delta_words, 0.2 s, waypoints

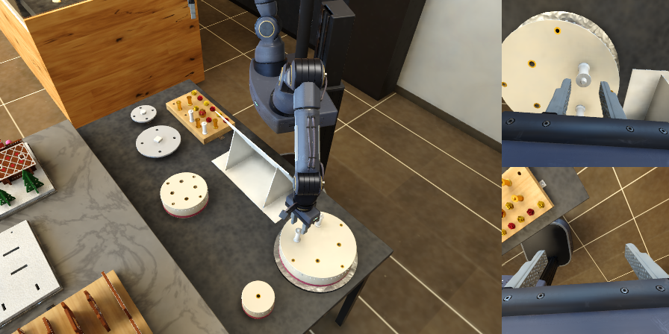R -273 842 1732, 0 100 0, -23 0 97, 110. L 166 1069 689, -1 100 0, -61 0 79, 39. Base. Camera 1235, 0 75 66, 100 0 0

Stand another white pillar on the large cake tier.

R right 0 tipaway 0 L left 27 up 24 away 22 tipaway 0 B500500500
